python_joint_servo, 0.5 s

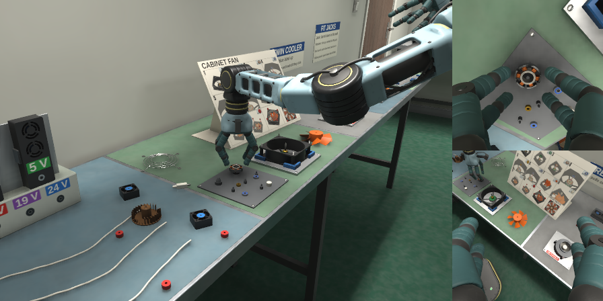R joints 49 75 -24 135 97 -62 89, 432 -146 387, 50 63 -60, 82 -56 9, 112, tips 19 -66 131, 19 66 131, -19 66 131, -19 -66 131. L joints 38 53 -34 70 -120 89 -121, 505 456 51, 1 0 -100, -55 -84 0, 38, tips 18 27 131, 19 -27 131, -19 -27 131, -19 27 131. Torso joints 780. Base. Camera -218 1015 462, 74 -54 -39, -59 -81 0
right.servo_j([0.860, 1.311, -0.418, 2.360, 1.698, -1.085, 1.557])
right.gripper.move(0.112)
right.move_thumb(0.019, -0.066, 0.131)
right.move_index(0.019, 0.066, 0.131)
right.move_middle(-0.019, 0.066, 0.131)
right.move_ring(-0.019, -0.066, 0.131)
left.servo_j([0.658, 0.921, -0.591, 1.221, -2.098, 1.546, -2.106])
left.gripper.move(0.038)
left.move_thumb(0.018, 0.027, 0.131)
left.move_index(0.019, -0.027, 0.131)
left.move_middle(-0.019, -0.027, 0.131)
left.move_ring(-0.019, 0.027, 0.131)
torso.move(0.780)
base.move(0.000, 0.000, 0.000)

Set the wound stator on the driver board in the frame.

right.servo_j([0.858, 1.312, -0.418, 2.361, 1.697, -1.083, 1.557])
left.servo_j([0.622, 0.875, -0.569, 1.170, -2.143, 1.503, -2.131])
